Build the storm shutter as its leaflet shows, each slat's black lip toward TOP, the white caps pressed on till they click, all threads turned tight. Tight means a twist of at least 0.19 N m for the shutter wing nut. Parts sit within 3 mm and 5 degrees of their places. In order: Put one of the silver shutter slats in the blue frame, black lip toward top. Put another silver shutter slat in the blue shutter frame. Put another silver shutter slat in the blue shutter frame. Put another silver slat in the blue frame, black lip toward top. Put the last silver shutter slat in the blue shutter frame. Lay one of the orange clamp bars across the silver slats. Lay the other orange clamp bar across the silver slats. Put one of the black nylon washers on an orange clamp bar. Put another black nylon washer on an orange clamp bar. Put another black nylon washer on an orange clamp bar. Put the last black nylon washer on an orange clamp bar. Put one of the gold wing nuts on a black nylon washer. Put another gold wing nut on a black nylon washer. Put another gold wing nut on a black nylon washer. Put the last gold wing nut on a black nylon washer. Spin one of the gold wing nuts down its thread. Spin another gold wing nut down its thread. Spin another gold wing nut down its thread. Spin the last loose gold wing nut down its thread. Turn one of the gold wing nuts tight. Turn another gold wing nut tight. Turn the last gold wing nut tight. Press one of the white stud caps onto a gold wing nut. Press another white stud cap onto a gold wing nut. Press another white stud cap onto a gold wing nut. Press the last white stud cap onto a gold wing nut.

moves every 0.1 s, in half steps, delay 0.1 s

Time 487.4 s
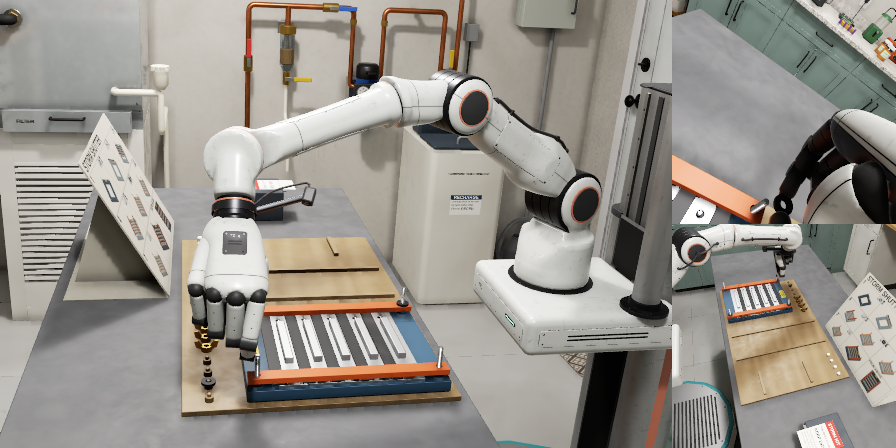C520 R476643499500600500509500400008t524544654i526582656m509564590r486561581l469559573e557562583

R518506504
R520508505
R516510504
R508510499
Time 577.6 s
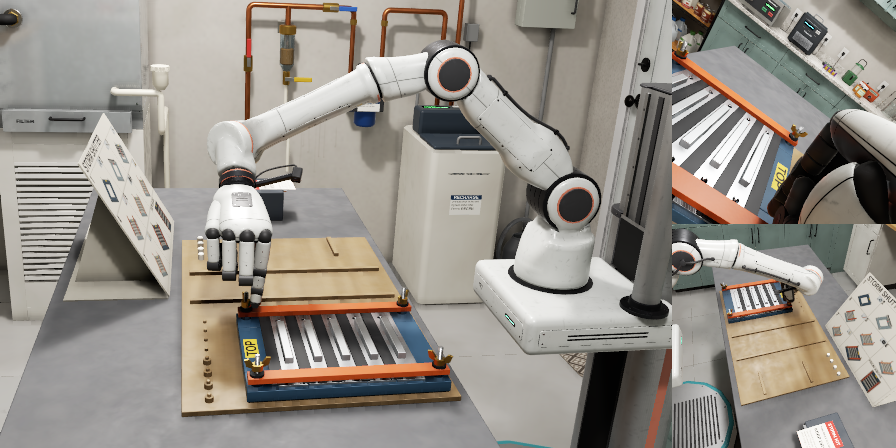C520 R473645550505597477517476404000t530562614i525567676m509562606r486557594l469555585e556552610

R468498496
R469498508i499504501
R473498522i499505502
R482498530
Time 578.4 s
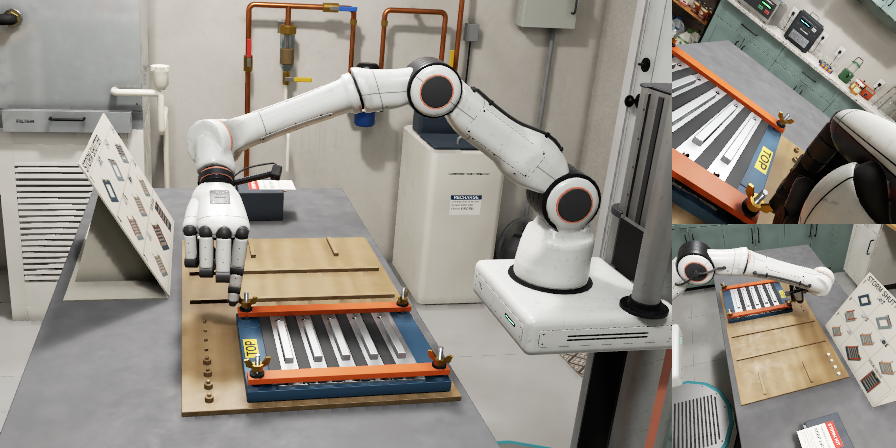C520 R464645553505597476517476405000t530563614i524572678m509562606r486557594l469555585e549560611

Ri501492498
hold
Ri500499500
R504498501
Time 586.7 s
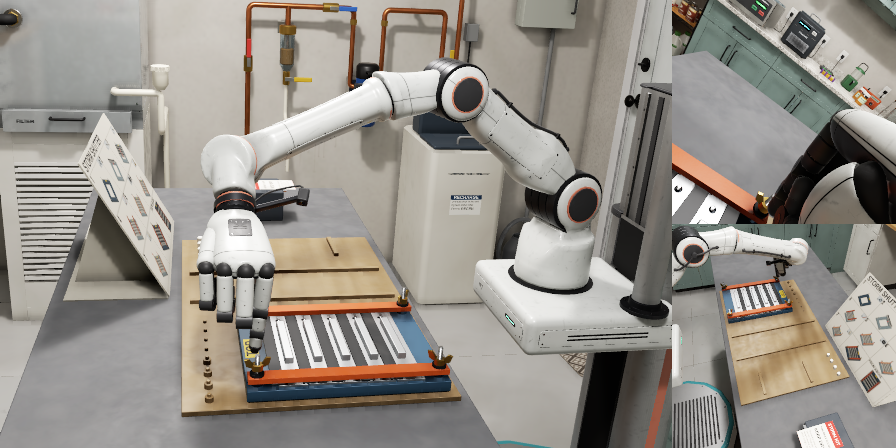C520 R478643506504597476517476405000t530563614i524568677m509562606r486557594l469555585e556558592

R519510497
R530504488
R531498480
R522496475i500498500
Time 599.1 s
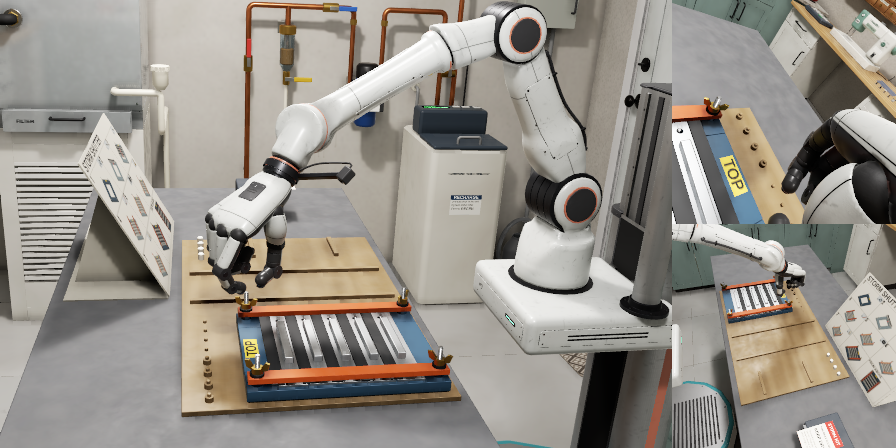C520 R471640546498600496431496428012t525542655i525589657m509562605r486557594l469556585e582533606

R491512537506522499500t500503498i500495498m500500497r500500497l501500497
R494510527504514499500t500501499i500499499m500500499r500500499l501500500
R496508516502508498500t500501501i500502501m500500501r500500501l500500501
Rt500500501
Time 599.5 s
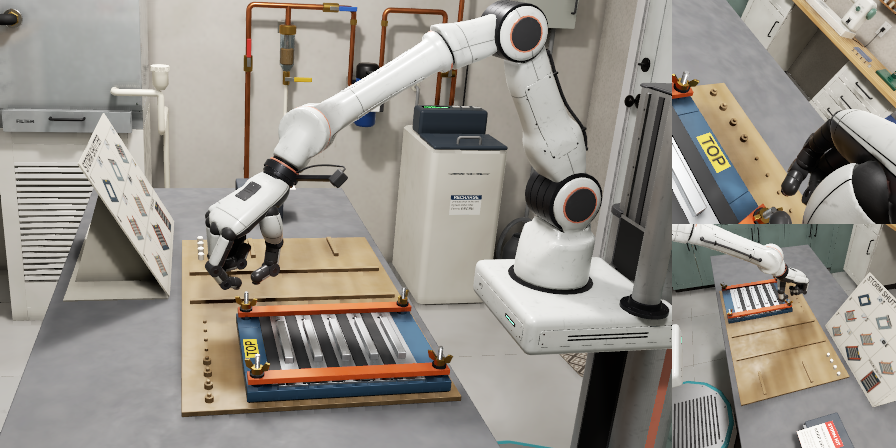C520 R468642555500600499419499441009t524545654i525587656m509562604r486557593l470556584e582533607

R502500502
Ri499500500
hold
R502500502
R502506500500492500500
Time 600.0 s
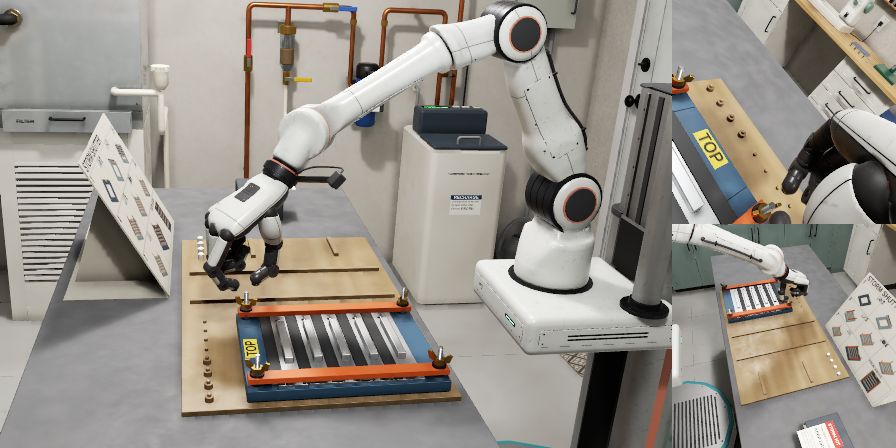C520 R468643555500600500419500441010t525544655i525589657m509562605r486557594l469556585e582533607

R502512498500484500500i500499500
R503522496500480500500t500503499i500497499m500500499r500500499l501500499
R502528498500482500500t500503500i501497500m500500501r500500501l501500500
R504528501500500500500t500504500i501496500m500500501r500500501
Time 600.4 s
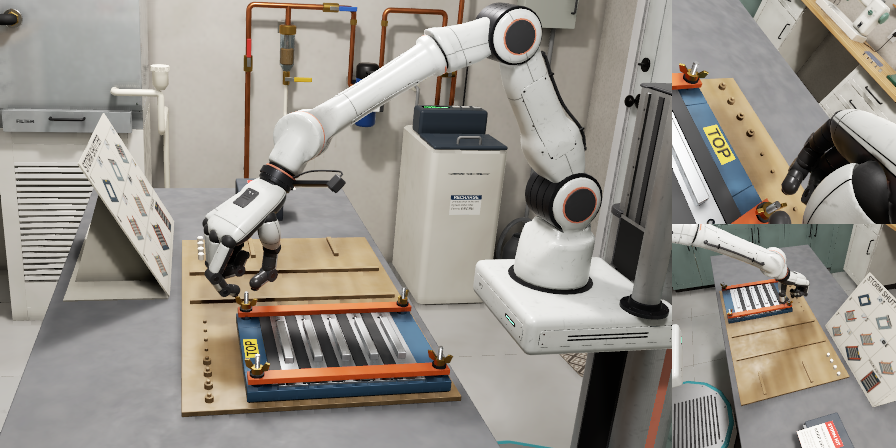C520 R468646554500600500425500433009t525545654i525588657m509562605r486557594l470556585e580535607

R502516502498520502500t500503499i500496498m500500499r500500499l500500499
R504508501500530500500t501508497i501491496m500500496r500500496l500500496
R504500503500532500500t500498500i499500500m500501500r499500500l500499500
R504498503500532500500t500502499i500497499m499500500r500500499l501500500
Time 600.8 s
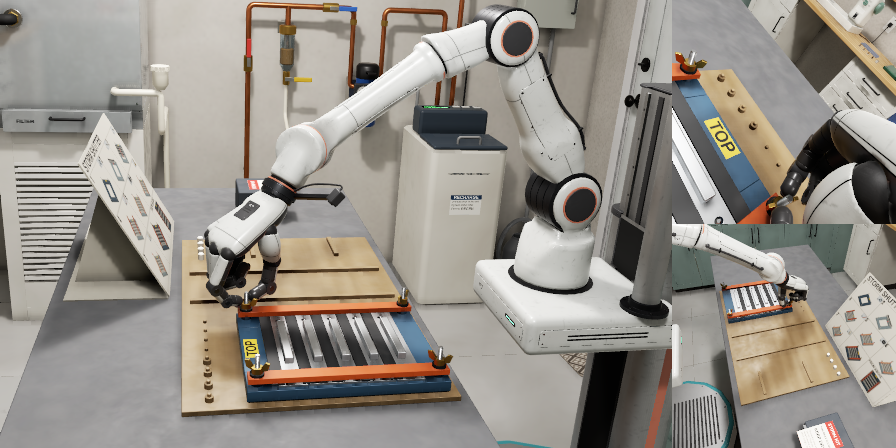C520 R469651554501600500417501444001t524550654i526583655m509562603r486557591l470556582e580534606

R504500503502530502500t501505498i501494498m500500495r500501496l501501497
R502500502502530502500t501505498i501494498m500500495r500500496l501501496
R504498503500530500500m500500495r500500496l501501496
R502498502502528500500t501504499m500500496r500501496l501501497
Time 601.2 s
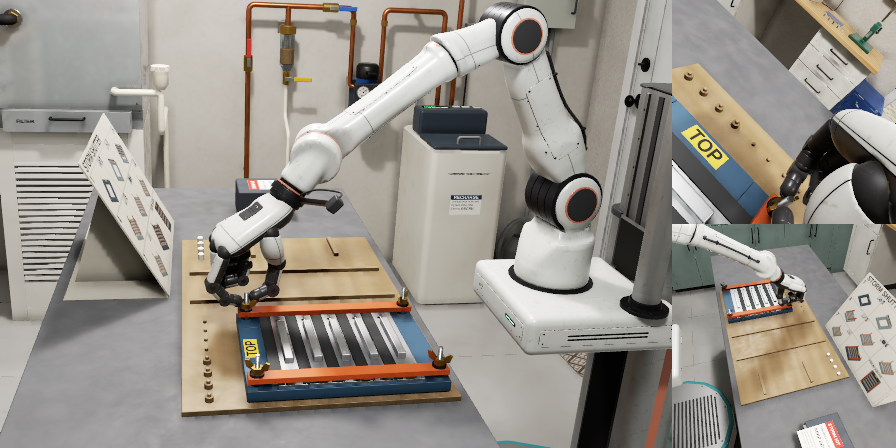C520 R469651554500600499407500464002t524550653i526582656m509562599r486557589l470556580e583533604

R502498502502528500500t501503500i500496499m500500496r500501496l500501497
R502498502502532500500i500497499m500500496r500501496l500501497
R502500502502536500500t502502499i500498499m500501496r500501497l500501497
R502500502500538502500t502501500i500499500m500501499r499502498l500500499
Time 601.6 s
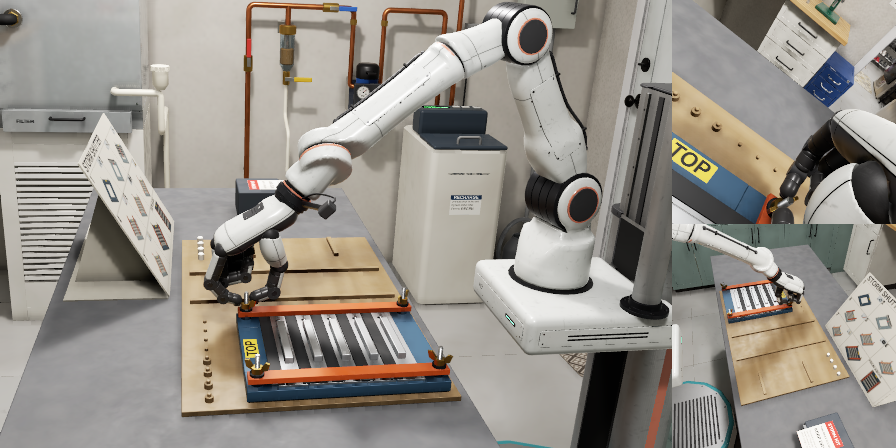C520 R469651554501600500401501487002t523549654i526582656m509562594r486558584l470558576e583534601

R502498502500546502500m500500502r499501501l500499501
R502498502502556500500t503501500i499500500m500499504r500500503l501499503
R502498500502560500500m500499505r500499504l501499504
R502498500502562500500t504501500m500500505r500499504l501499504
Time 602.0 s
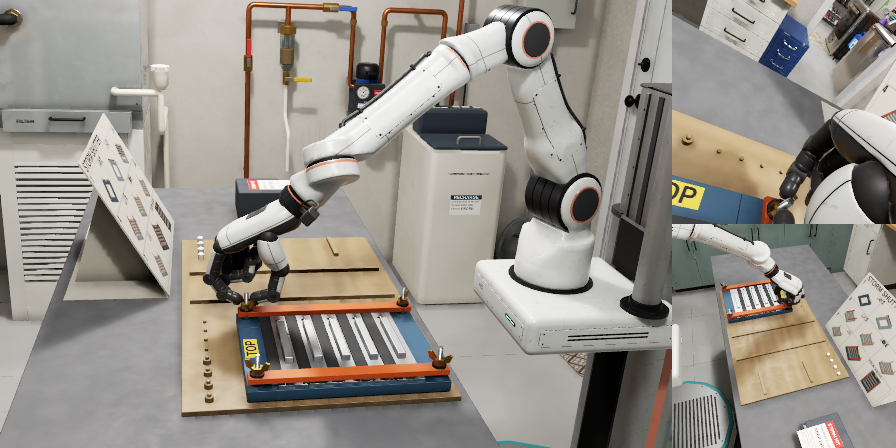C520 R469651554500600499402500518003t521548654i526582657m509562595r486559584l469557576e583535598

R500498500502560500500m500500504r500499504
R500498498500556500500t505502500m500500503l500500502
R500498498500546500500m500500503r500500502l500500502
R500498498500532498500t507504499i500500499m500501502
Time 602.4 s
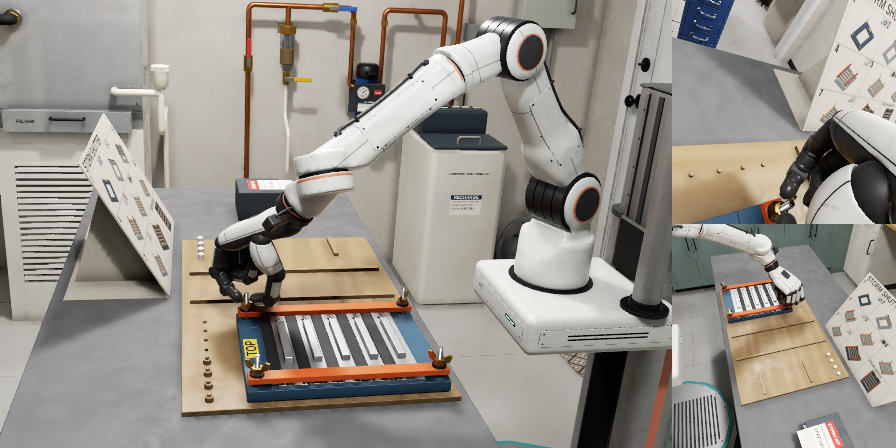C520 R469651554499600499421500562005t517546655i525583657m509561600r486558590l469556581e577541590

R500498498500518498500m500501500l501500500
Ri500499499r500500499l501500499
Rt509505499i500498499m500500497r500500497l501500498
Rt509506499i500497499m500500496r500500496l501501497
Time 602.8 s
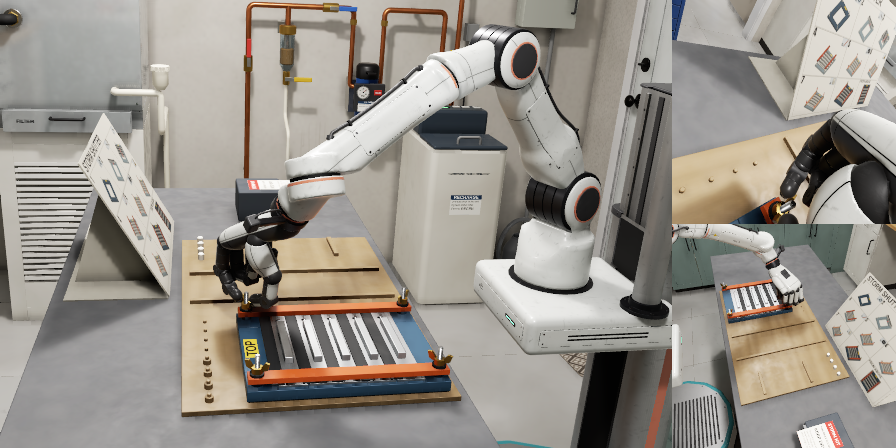C520 R470651553500600499428500569005t516547654i526583656m509562601r486558590l470556581e576542588

R500498500500500500500t508506499
R502498500500486500500t508505499i500498499m500500499r500500499l500500499
R502498502500468498500t507502499i500502499m500500503r500500503l500500502
R502496502500458498500t506499500i499505500m500498506r500501505l500499502
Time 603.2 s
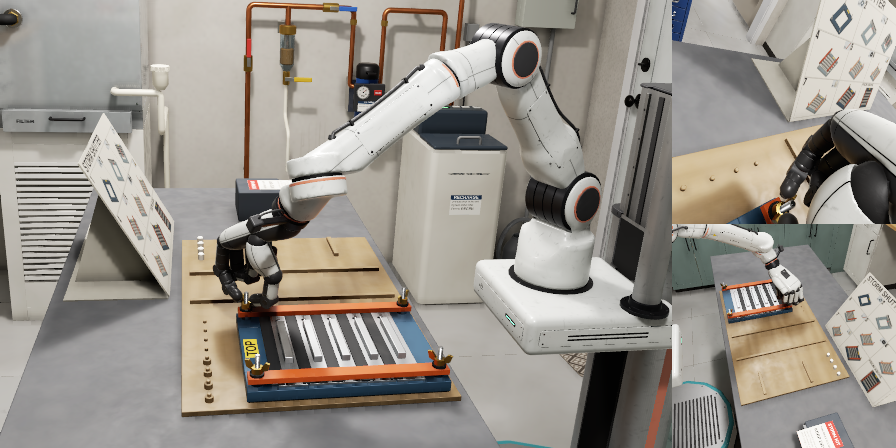C520 R470651553500600500422500563004t517547655i526583657m509562597r486558587l470557578e578540590

R502494502500458500500t506498500i499505500l500500502
R502486502500472500500t506498500m499500503r500500503l500500502
R502476502500488500500t506498500m499501502r500499502l500500502
R504468488498492500500m500501502l500500502
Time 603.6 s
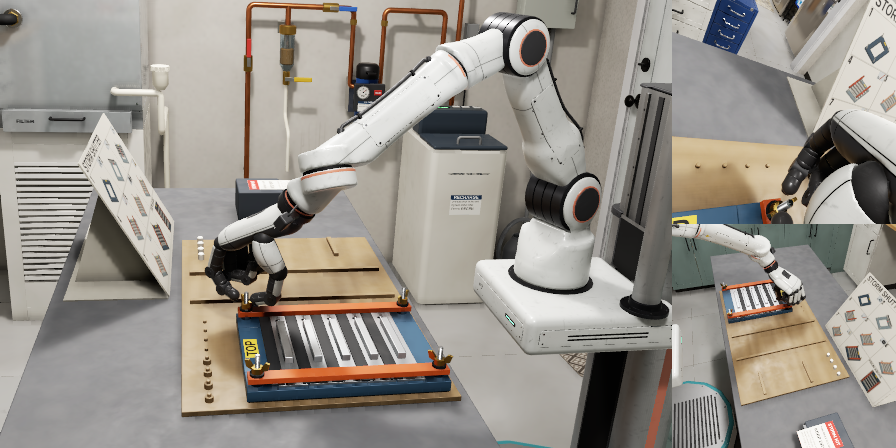C520 R470649554500600501409500541009t524544655i525588656m509561603r486558592l469556582e581537594

R506462473498484500500t503501499m500501502r500499501l501500502
R512470445500466500500t499501500
R517484420500452500500t498501500l501499501
R517494403500442500500l500499501
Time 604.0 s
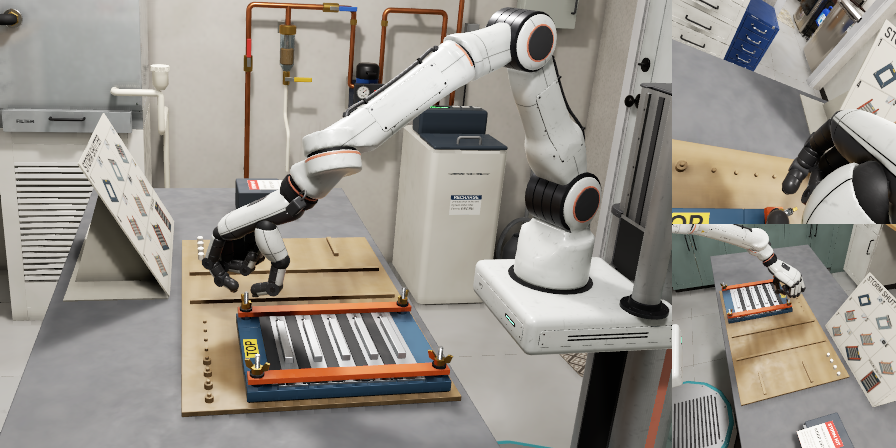C520 R471643544500600500403500522010t526544655i525589656m509562605r486557593l470556584e584535594

R518496398498438500500
R518498400496438499500
R518496401496438499500
R517498407496442499500
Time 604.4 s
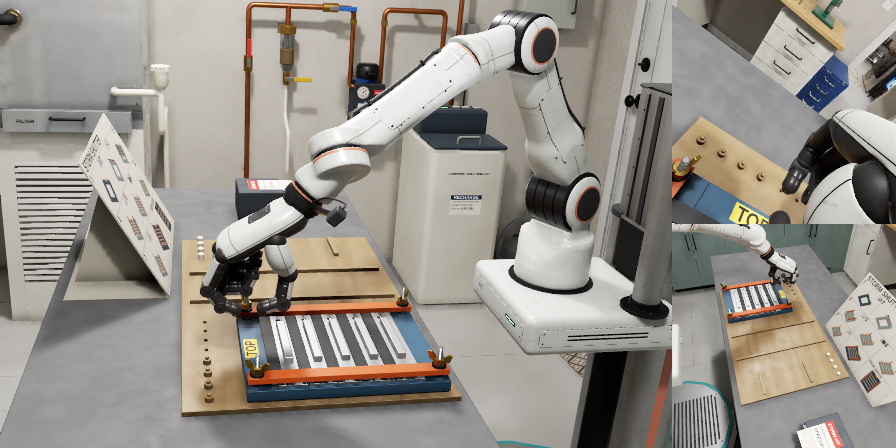C520 R475642522500600502403501476010t525544655i525589656m509562605r486557594l469555585e583537591

R516498413496446499500
R514500427496454499500
R511500451494470499500
R508500473494484499500
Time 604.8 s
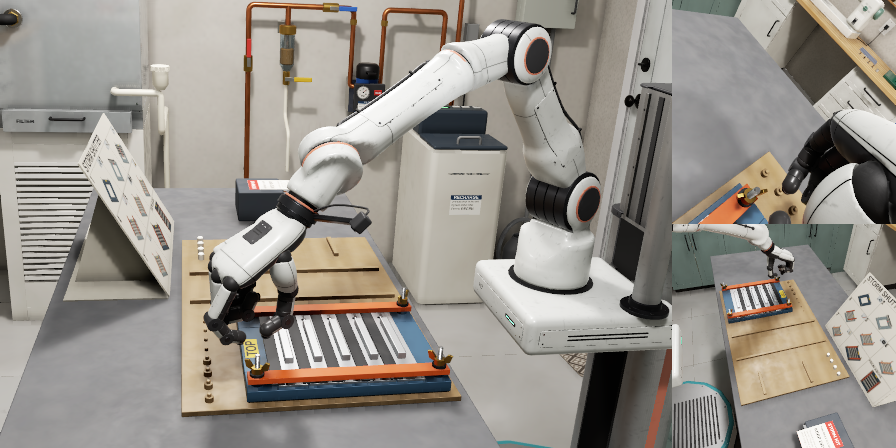C520 R477643506500600502417501444010t525544655i525589656m509562605r486557594l469555585e580540587

R503500490496494499500
hold
hold
R501498504498500500500
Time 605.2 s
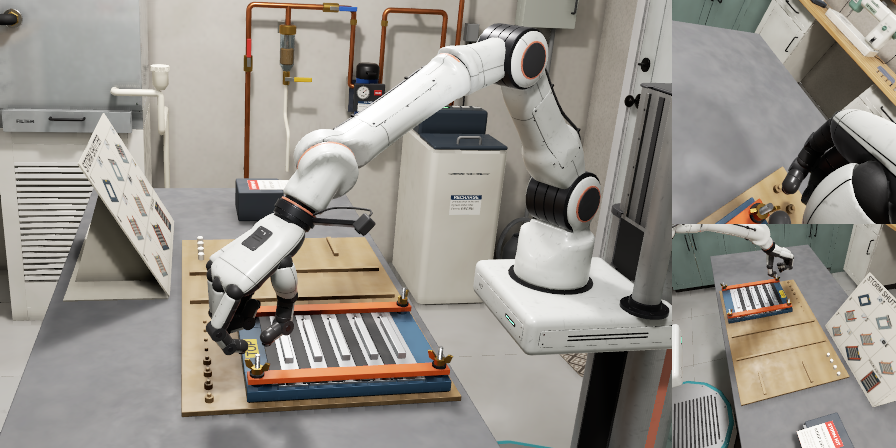C520 R478643502500600501421500438010t525544655i525589656m509562605r486557594l469555585e578541586

hold
hold
R504504501
R504512499
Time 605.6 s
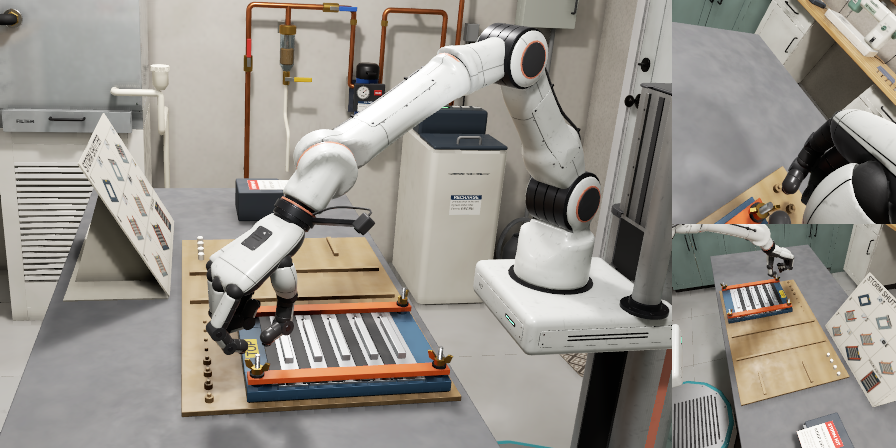C520 R478643502500600500421500438010t525544655i525589656m509562605r486557594l469555585e578541586

R506522497t500502499i501498499m500500499r500500499l501500499
R506528497500502500500t499502500i500498500m500500501r499500500l501500500
R504526499500510500500t499504500i500496500m500500501
R502518500500518500500i500496501r500500501
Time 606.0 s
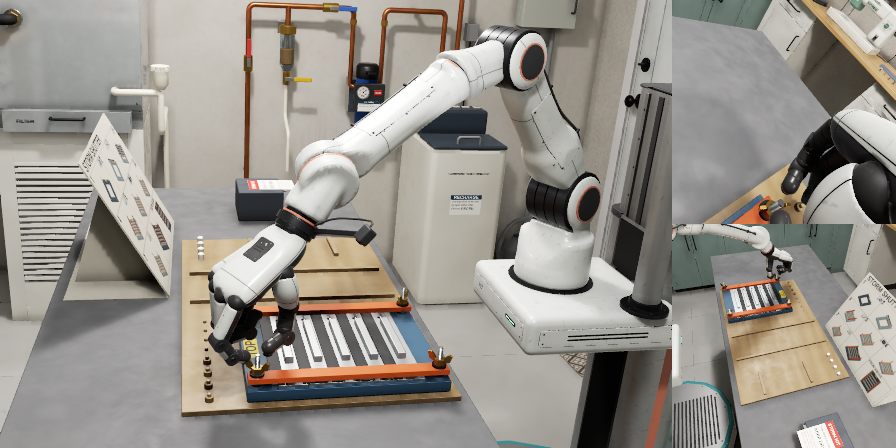C520 R479649501500600500420500439007t524546654i525587656m509561605r486557593l470555584e577543585

R504510503500528500500t500501499i500498499m500501500
R504504503500536502500t501507497i501493496m500500496r500501497l500501497
R504498503500542502500t500498501i500499500m500501500r500501500l500501500
R502496502500550502500t501502499i501496499m500500499r500500499l500500499
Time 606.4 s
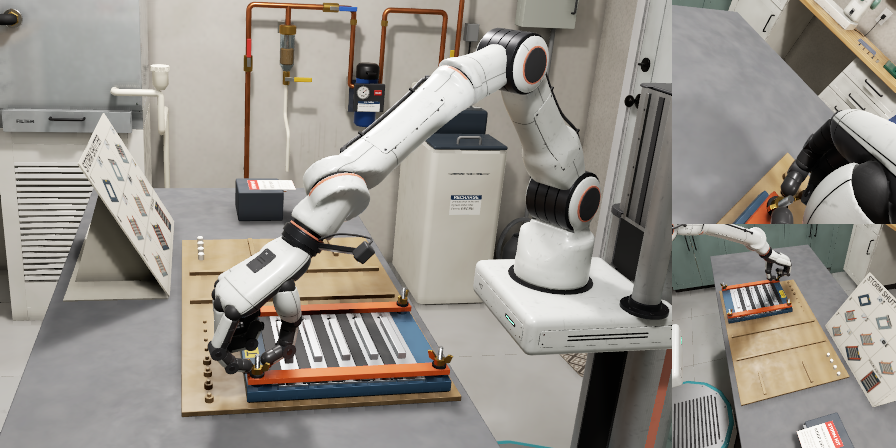C520 R479651501501600500410501456002t524550653i526584655m509562604r486557593l470555584e579543583

R502496502502556502500t502506497i501493497m500500496r500500496l501501496
R502496502502556502500r500500496l501501496
R502496500502556500500t503507498i501493498m500500495r500500496l501501496
R500496500502556500500t503506498i501494498m500500496r500501496l501501497
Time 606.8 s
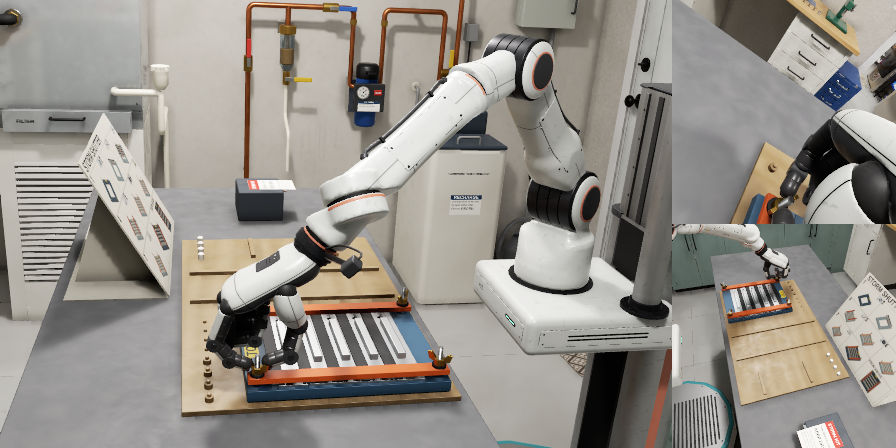C520 R480651501500600499400500499003t522548654i526583656m509562600r486557589l470557580e579547576

R500496498502558500500i501495498m500500496r500501496l500501497
R500496498502558500500t504505498i500497498m500500496r500501496l500501497
R501496496502556500500t504505499i500498499m500500496r499501496l500501497
R501496496502552500500t505504499i500498499m500501497
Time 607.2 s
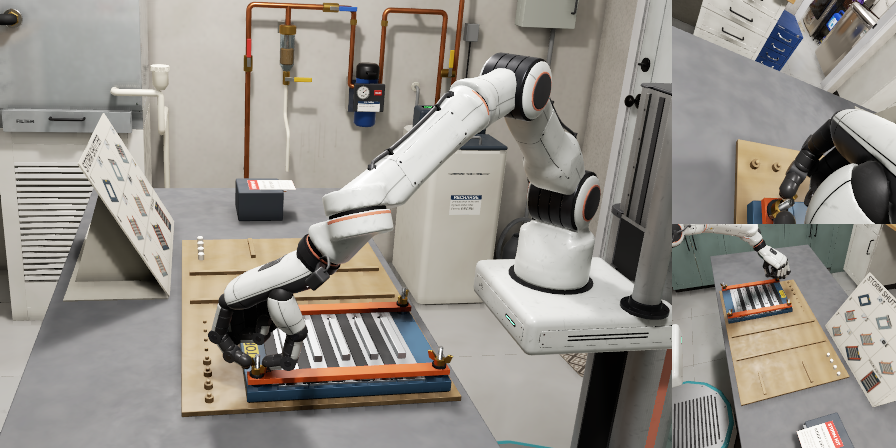C520 R480651500500600499407501536004t519547654i526583657m509562595r486558584l470558576e577553569

R501496496502544500500m500501500r499501500l500499500
R500496498500532500500i500499499m500500503r500500502l501499502
R500496498500520500500t509503500m500500504r500500504l501499504
Rm500499505r500499504l501499504
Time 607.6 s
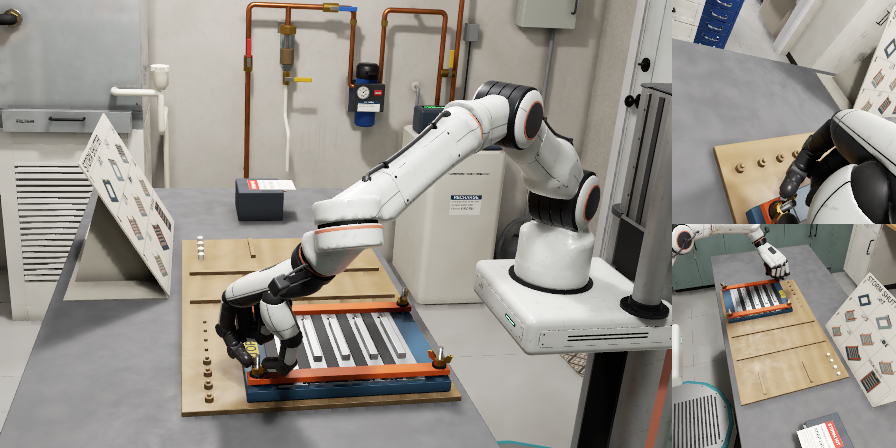C520 R480651500500600499423500563005t516547654i526583657m509563594r486559583l469558575e574563562

Rr500499503
Rt509503499
hold
R500496500500494500500t508503499m500500501r500500501l500500501
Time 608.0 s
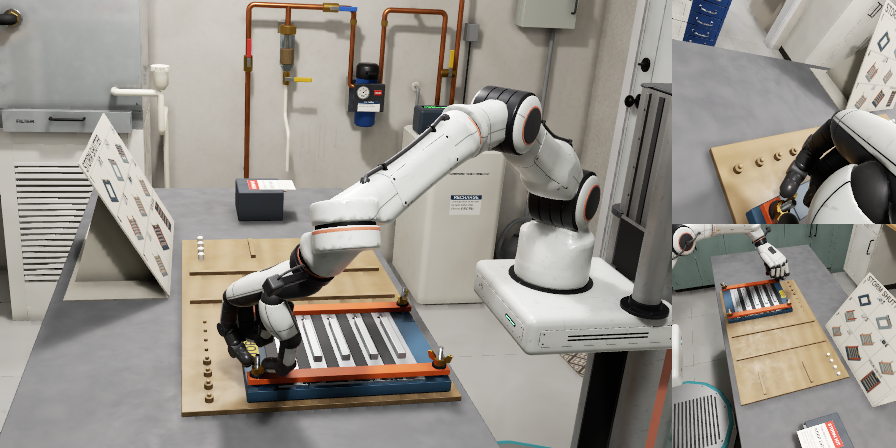C520 R480651500500600500425500566004t516547654i526584657m509562598r486558588l470557579e573564561

R500496500500476500500t507501499i499501499m500500503r500500503l500499502
R500496502502462500500t506499500i499504500l500500502
R502492502502456500500t506498500i499505500m500500503r500500503l500500502
R502486502500464500500t507498500m500500503r500500503l500500502
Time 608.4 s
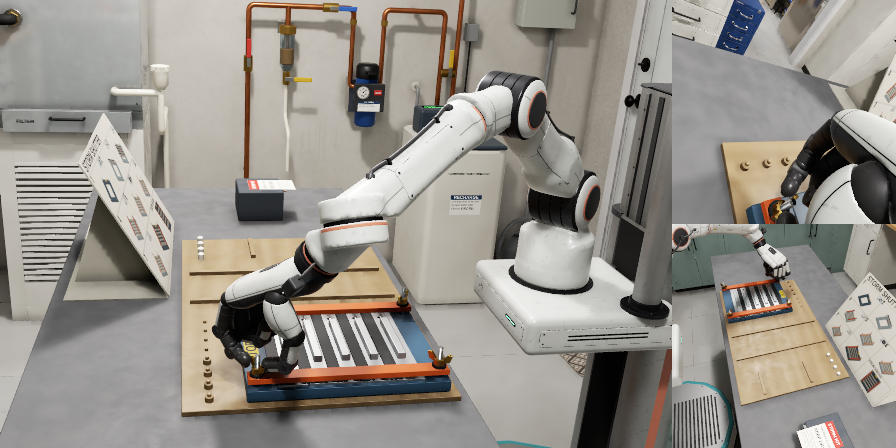C520 R480651500500600501413499548006t519547654i525586657m509561601r486558590l469556581e575558565

R502480502498482500500t507498500m500500503r500500503l500500502
R507472505498494500500m499501503r500499502l501500502
R517460506500494500500t504501500l501499501
R535454509500486500500l501499501
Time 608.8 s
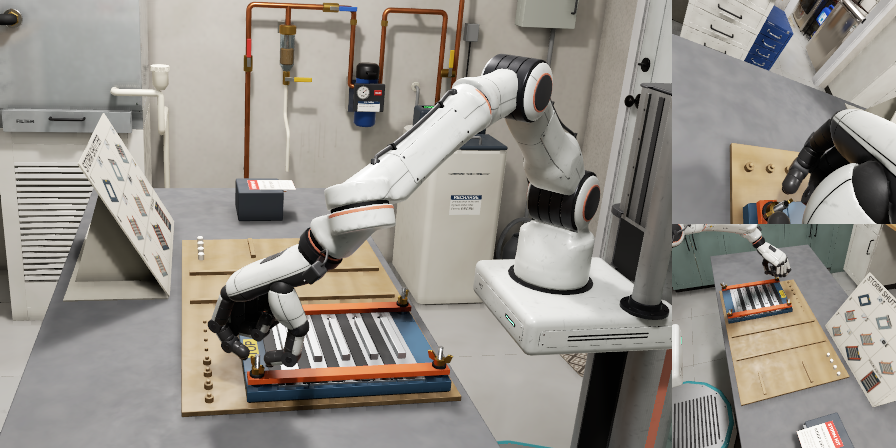C520 R481647500500600500407500536011t526544654i525589657m509562605r486557594l470556584e578552569

R561460514500474500500t499501500i500499500
R582466519500466500500t498501500
R594470523500460498500t498500500
R598480524500458498500
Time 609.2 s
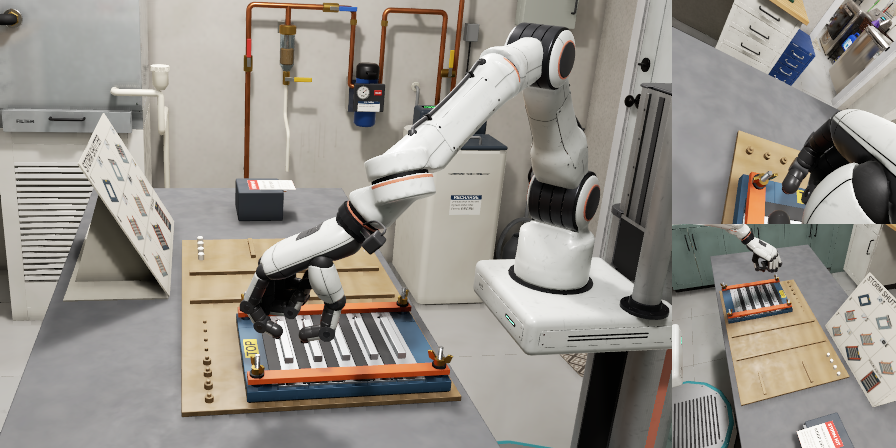C520 R495638503499600500401499515010t525545655i525589657m508562605r486557594l470555584e588540579

R600486524500458498500
R602494522500456498500
R600500522500456498500
R600508524500456498500
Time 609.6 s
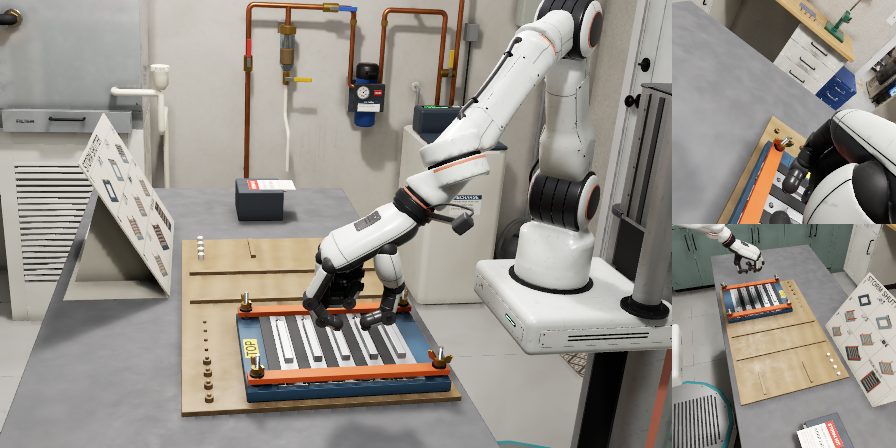C520 R517636508499600500402499481010t525545655i525589657m508562605r486557594l470555584e603529595

R598514524501456496500
R596520521501458496500
R586522518501462496500
R569522516499470496500
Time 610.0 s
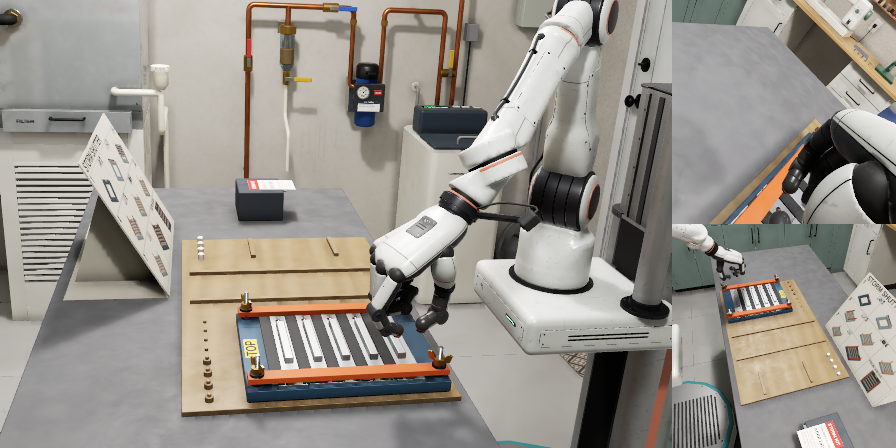C520 R540640513498600500415499447010t525545655i525589657m508562605r486557594l470555584e616524611

R545516510499480496500
R523510507501490496500
R508504503
hold
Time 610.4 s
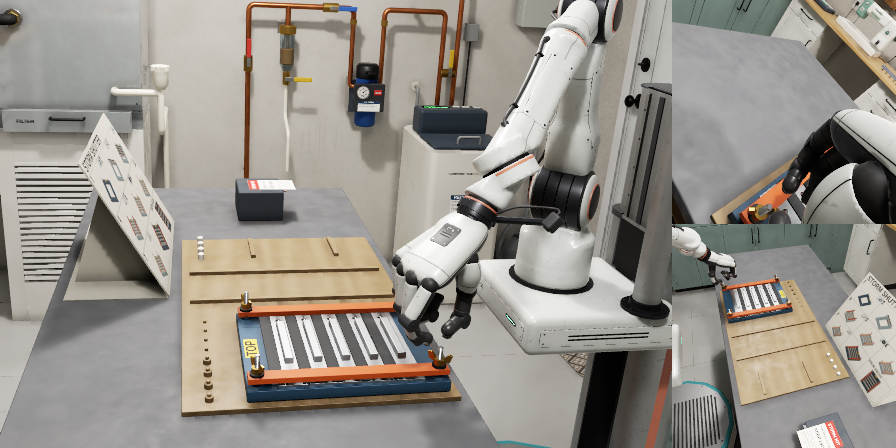C520 R547642514499600500421500439010t525545655i525589657m508562605r486557594l470555584e618524614

hold
hold
hold
R502504500500506500500
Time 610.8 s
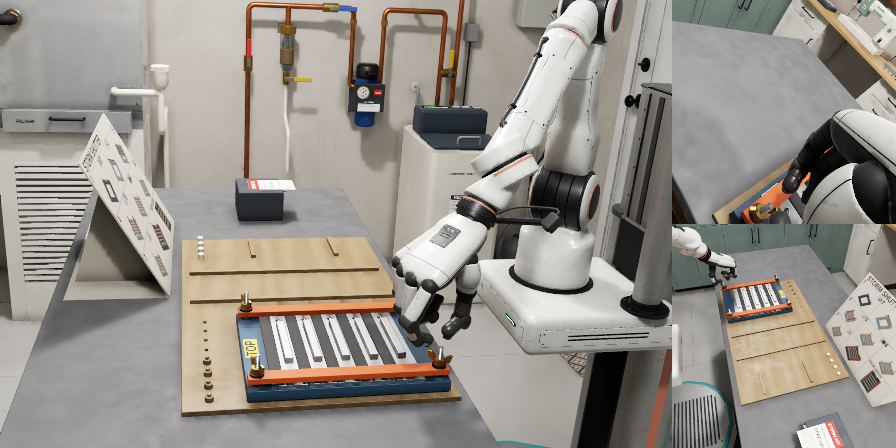C520 R547642514500600500420500439010t525545655i525589657m508562605r486557594l470555584e618524614

R504512499500512500500t499502500i500498500
R505522497498514502500t500502499i501497499m500500499r500501499
R505528497498518502500t500502500i500497500m500500501r500501500
R504528499500522500500t500504500i500495500m500500501
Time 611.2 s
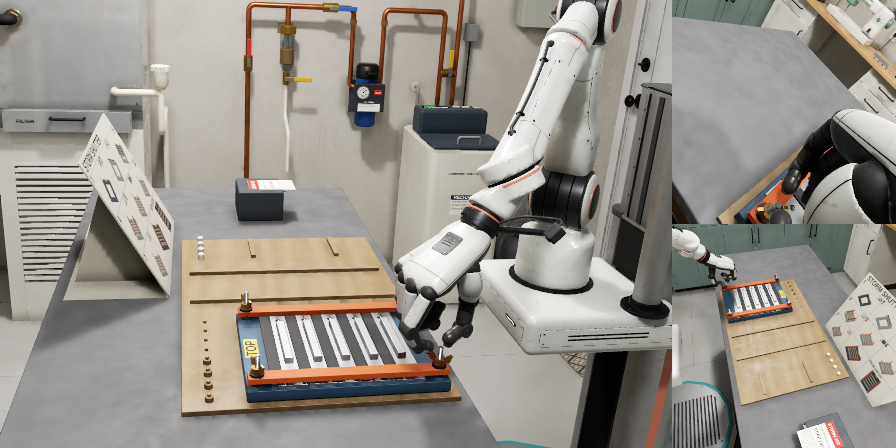C520 R548646513500600500415500447008t524546654i525588657m509562604r486557593l470555584e617524612

R502520500500528500500t500499500i500499500
R502510502500540500500t500504498i501494497m500500498r500500498l500501498
R502500500500550500500t500501500i500498499m500501500r500499500l500501500
R502498500500556500500t500501499i500498499
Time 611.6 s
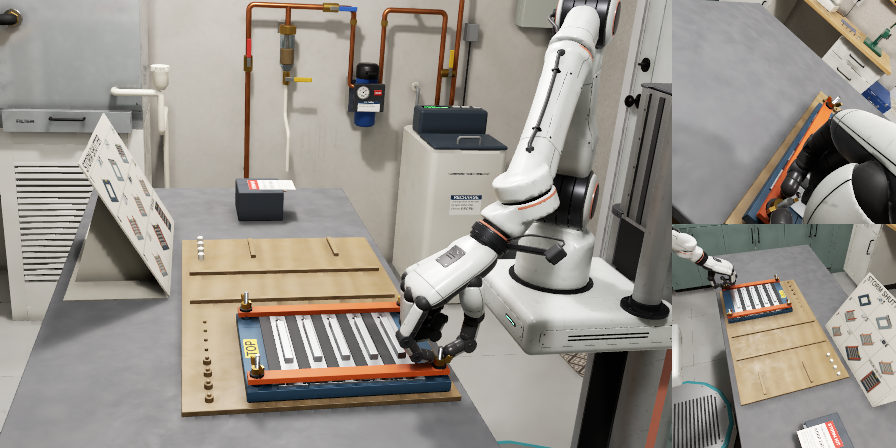C520 R548650513500600499404500471004t524548654i526583656m509561604r486557593l470556584e614525606

R500498498502558500500t502506498i501495498m500500497r500500497l501500498
R500498498502558500500m500500495r500500496l501501496
R502498498500558500500r500500496
R501498496500558500500t505507497i500496498m500500496r500500496l501501497
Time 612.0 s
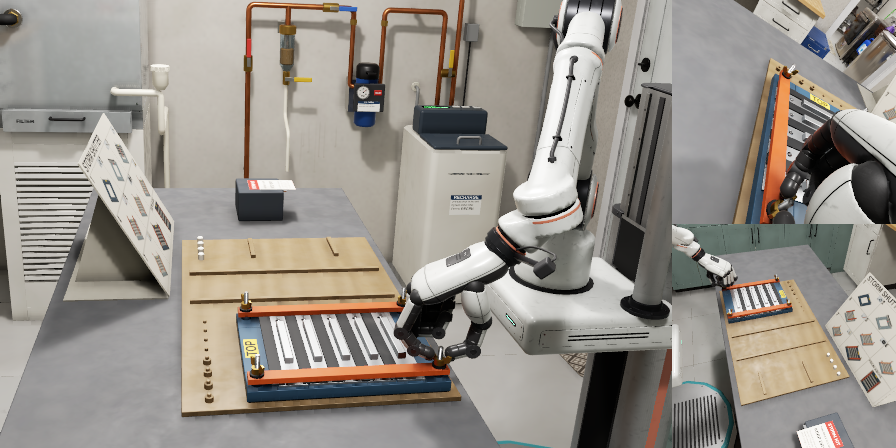C520 R549650513500600499402500520004t520547655i526582656m509562600r486557590l470557581e612527594

R501498496502560498500i501495498m500500496r500500496l500501497
R499498496502558498500t505507498m500500496r500501496l500501497
R499498494500550498500i500496499m500500496r500501496l500501497
R499498494500538498500t507506498m500500496r500501496l500501497
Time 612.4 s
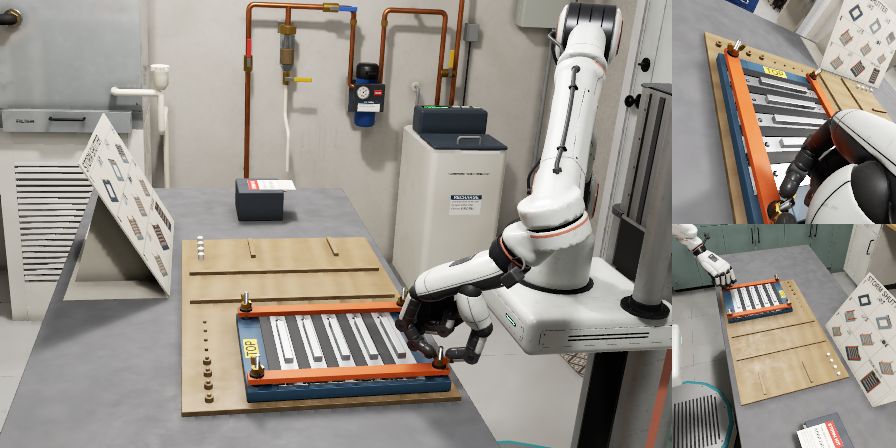C520 R549650513499600500418500558004t517547655i526583656m509562595r486557585l470558577e608532583

R499498496500526498500m500500496r499501496l500501497
R499498496500514498500i500497499m500501497r499502498l500500497
Rt509504499m500501499r499502499l500500499
Ri500498499m500501502r500501501l501499501
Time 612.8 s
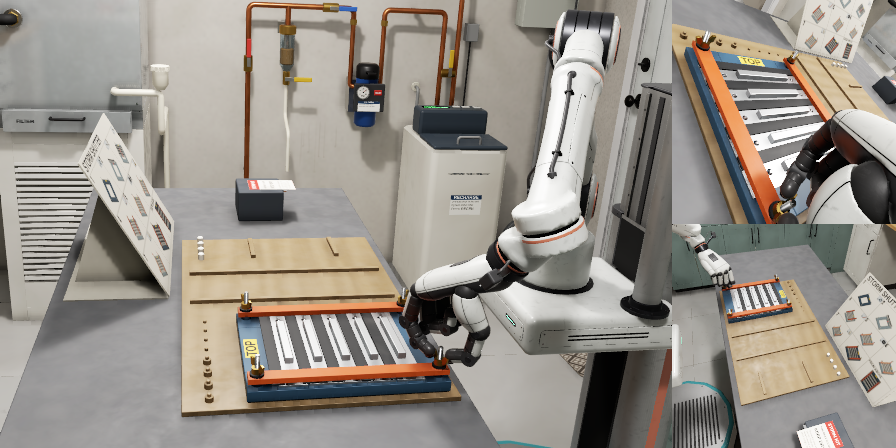C520 R549650513500600500426500567005t516547655i526583656m509563591r486559581l469559573e607534580

Rm500500503r500500502l501499502
R498498498500498500500t508504499m500500503r500500502l501499502
R498498498500482500500t507502499i500500499m500500503r500499503l501499502
R500498500500466498500t507500500i500503500m500502505r500499506l500500504
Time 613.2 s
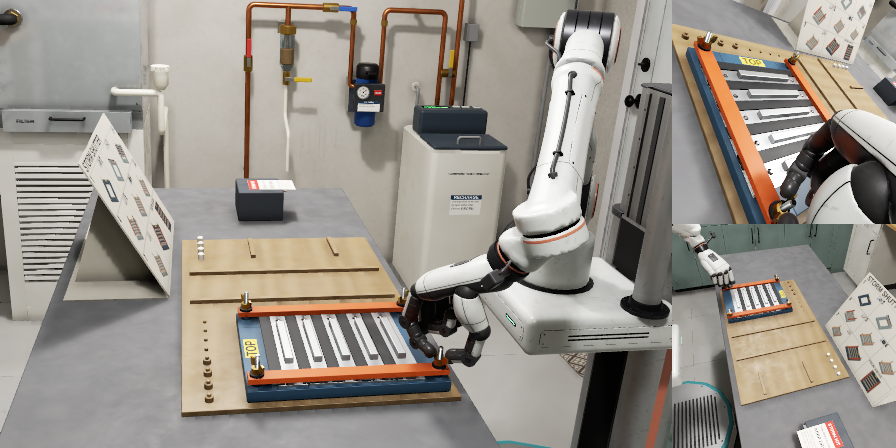C520 R549650513499600500424499565004t516548654i526583656m509563594r486559583l469558575e607534580

R500496502500458498500t506497500i499505500m500499509r500499505l500499505
R498490502500458500500t506497500
R500482500498474500500t506497500m500498505r500500503l500500502
R499476504t506499500m500500503r500500503l500500502
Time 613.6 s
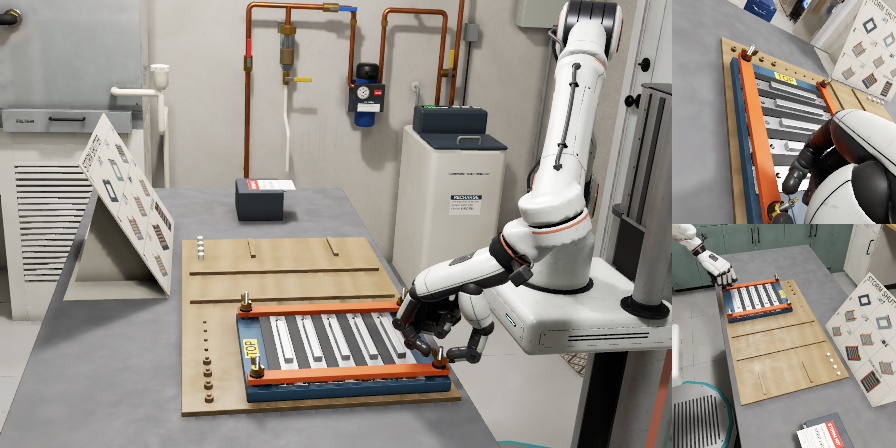C520 R549649513500600500408500539010t523544655i525589656m509562603r486558589l469557581e610529589

R497468520500504500500r500500503l500500502
R495464538500514500500t502502499r500500503l501500502
R492476570500526500500t499501500r500499502l501499502
R491490594500536500500t498501500
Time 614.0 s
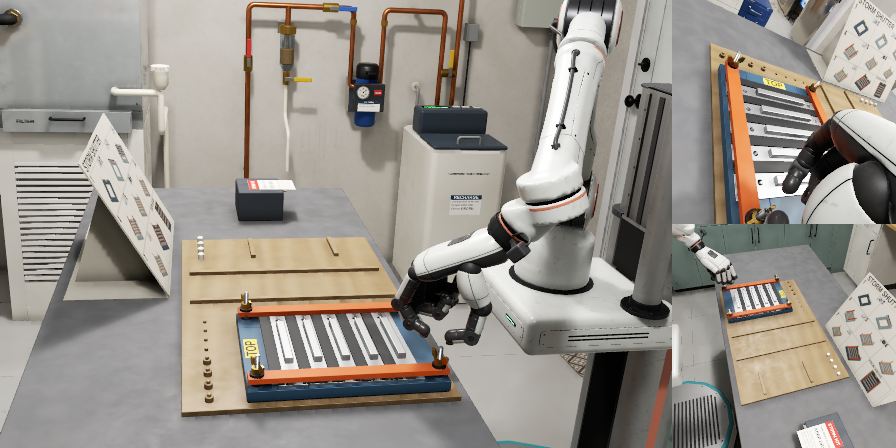C520 R548642521500600499412500548010t526544654i525589656m509562605r486557593l469557583e612527595

R489498608500542498500
R488500613502544498500
R488500615502544500500
R488500615502544500500
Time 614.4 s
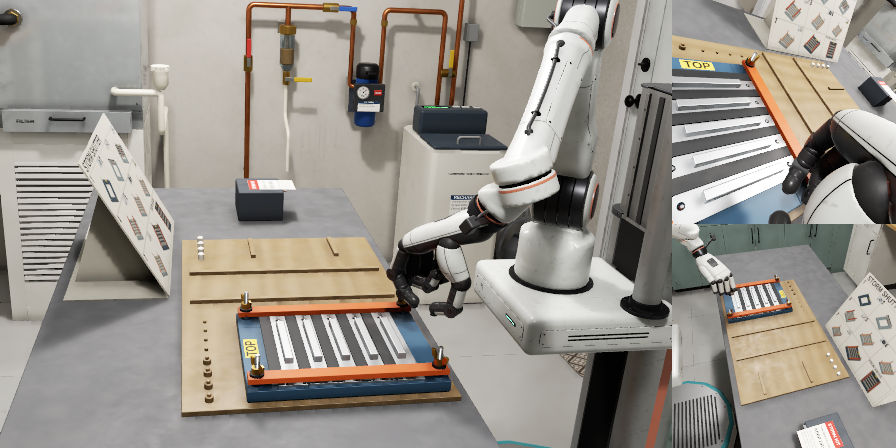C520 R545642541500600499429501570010t525545654i525589656m509562605r486557594l470556584e613525603

R489502610504542499500
R489504597504538499500
R492504572504528501500
R496504544504516501500
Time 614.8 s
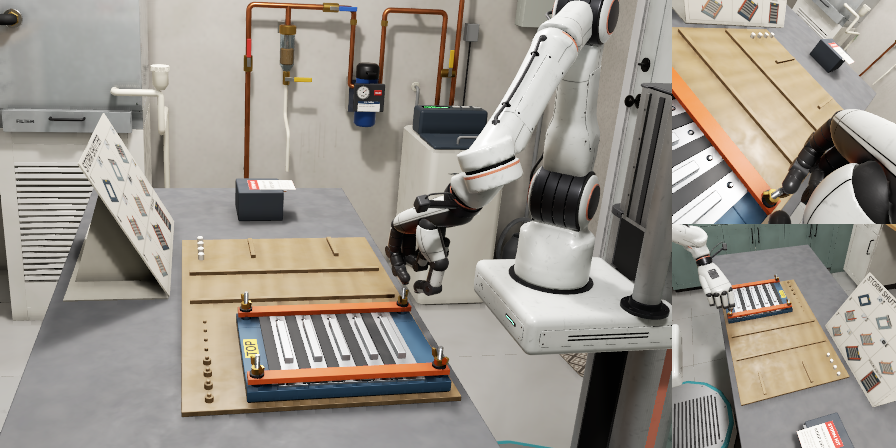C520 R542642564500600498453502588010t525545654i525589656m509562605r486557594l470556584e615524611

R499504522504508501500
hold
hold
hold
